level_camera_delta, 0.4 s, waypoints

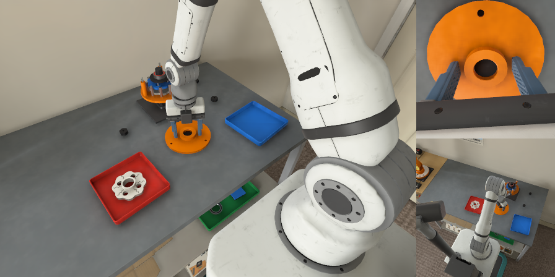R -65 521 534, 0 100 0, 99 0 13, 68. Base. Camera 541, 0 72 70, 100 0 0

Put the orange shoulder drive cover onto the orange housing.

R500500500500500500475 B500500500
